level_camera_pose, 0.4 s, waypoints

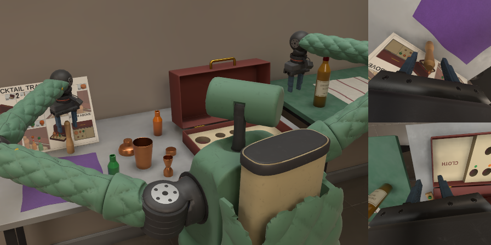R 481 717 1756, 0 100 0, -85 0 -53, 40. L -488 833 1611, 0 100 0, -71 0 -70, 60. Base. Camera 956, 0 45 89, 100 0 0
R620679689500600500415500447040 L378708653500600500429500430060 B500500500

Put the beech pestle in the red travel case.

L378708653500600500429500429009
